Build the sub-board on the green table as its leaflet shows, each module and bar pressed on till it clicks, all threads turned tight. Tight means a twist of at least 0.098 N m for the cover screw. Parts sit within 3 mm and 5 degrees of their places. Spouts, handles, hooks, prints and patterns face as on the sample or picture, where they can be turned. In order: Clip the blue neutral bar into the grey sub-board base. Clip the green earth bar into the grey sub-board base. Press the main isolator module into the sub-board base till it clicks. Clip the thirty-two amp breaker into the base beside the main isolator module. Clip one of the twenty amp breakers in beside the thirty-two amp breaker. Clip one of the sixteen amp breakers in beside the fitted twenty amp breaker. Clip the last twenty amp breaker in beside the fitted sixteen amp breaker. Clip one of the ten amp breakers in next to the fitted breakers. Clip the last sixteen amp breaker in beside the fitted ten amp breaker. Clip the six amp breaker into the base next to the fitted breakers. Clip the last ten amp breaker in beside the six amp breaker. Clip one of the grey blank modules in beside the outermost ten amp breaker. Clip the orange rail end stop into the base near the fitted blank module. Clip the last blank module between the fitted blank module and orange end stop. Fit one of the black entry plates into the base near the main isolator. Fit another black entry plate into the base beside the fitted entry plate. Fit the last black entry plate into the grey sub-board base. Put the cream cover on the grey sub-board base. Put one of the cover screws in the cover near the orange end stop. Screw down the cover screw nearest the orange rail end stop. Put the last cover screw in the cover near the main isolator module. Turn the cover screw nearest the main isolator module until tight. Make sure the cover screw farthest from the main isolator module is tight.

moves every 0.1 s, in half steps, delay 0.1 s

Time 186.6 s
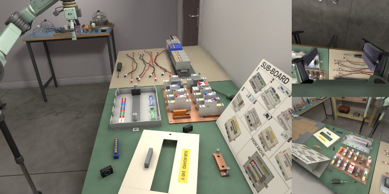C527 R407564552500600500487500599120e329545569

hold
B504499499
B513495496
B527489491
B539483487
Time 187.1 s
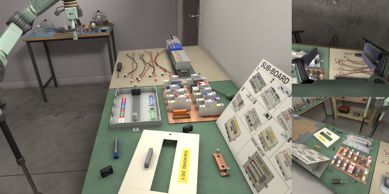C527 R413564549501600500488500599120e335545567

B549479483
B555477482
B559475480
B557476481
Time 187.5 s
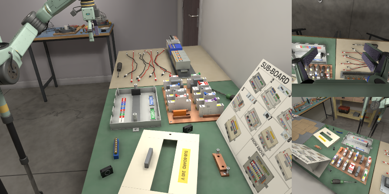C527 R441564535500600500494500600120e363545557

B553478482
B545481485
B536485488
B523491492
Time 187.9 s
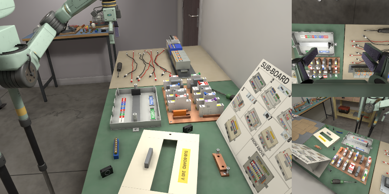C527 R464565521500600500498500600120e387545546

B509496497
hold
hold
hold
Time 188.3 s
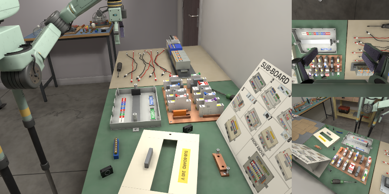C527 R466564519500600500499500600120e390545545

hold
hold
hold
R501504486500506500460e493486495
R501512467500512500460e491478492
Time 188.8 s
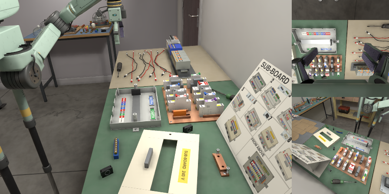C527 R466564519500600500499500600120e389544545

R499522438500524500460e505486493
R499530411500534500460e523502496
R500536394500540500460e541512496
R501540382500544500460e554514492
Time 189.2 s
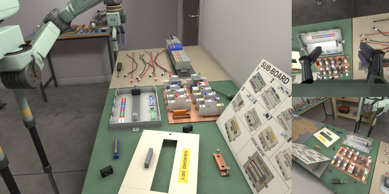C527 R466569504500600501518499598094e394543543

R501540382498546501460e560510487
R501540382498546501460e566510482
R500540381497546500460e574510475
R499540384497544500460e577510470
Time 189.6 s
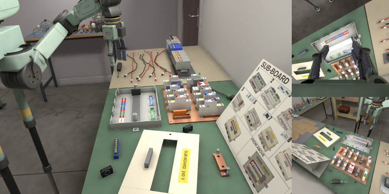C527 R466578479500600501549499587058e408545540

R499540384498544501500e581508462
R501542382498544501500e586508452
R502542384499544498500e586510446
R501542385499544498500e585512439
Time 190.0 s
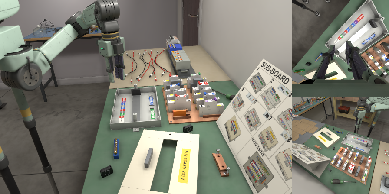C527 R466587455499600501575500567022e425546530

R499544384497544500500e583514431
R502548384497544500500e582516421
R502550387500544500500e578518419
R501554388499544498500e573522413
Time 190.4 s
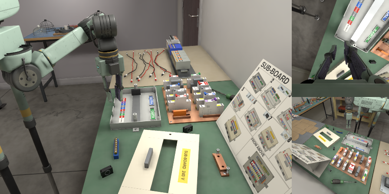C527 R466596431500600500592500539022e443549514

R501558398497540500500e561528421
R502562408497536500500e552530423
R502560435499524498500
R501552462499514498500
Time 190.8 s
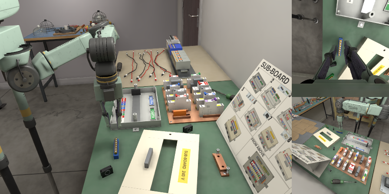C527 R466609410499600501599501513022e454554498

R502536485
R503522495
hold
hold
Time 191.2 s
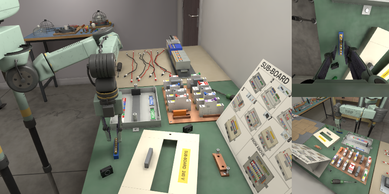C527 R466616407500600500600500509022e456558496

R501500502
hold
hold
hold
R502508499500500500491
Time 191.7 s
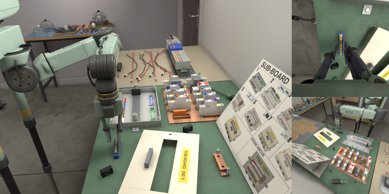C527 R467616407500600500600500509022e456558497

R503518497
R502528496
R500532497
R500526500
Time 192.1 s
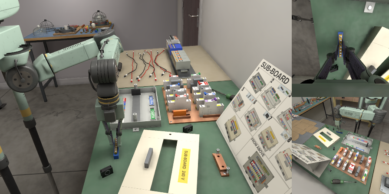C527 R467621406500600500600500509013e456561496

R501518502
R501508502
R500506500
R500506500500500500493e499494498
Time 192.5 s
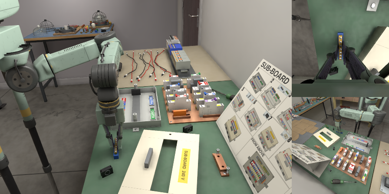C527 R467622406500600500600500509013e457562496

R500504500500500500493
R500504500500500500493
R500504500500500500491
hold
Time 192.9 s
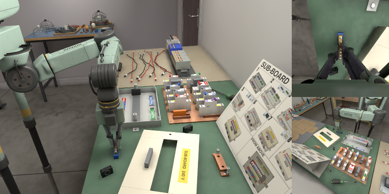C527 R467623406500600500600500509008e456561496

hold
hold
hold
hold
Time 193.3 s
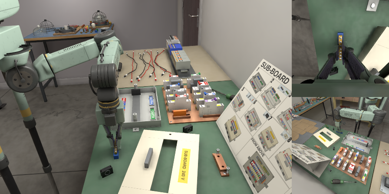C527 R467623406500600500600500509008e456561496

hold
R501490502
R502472506
R510446523
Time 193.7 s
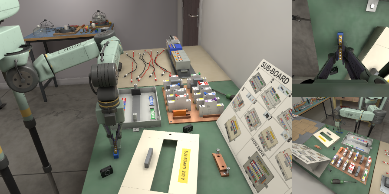C527 R467620407500600500600500509008e456560497

R518428545500502500500
R529432573e465474557
R537446595501502502500e457480569
R541466605501502502500e454496575
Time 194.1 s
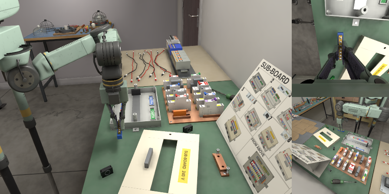C527 R473607421500600500600500508008e449555508

R543478611e452508573
R545488612500502500500e451512569
R545494615502504499500e450516565
R543502614e452518558
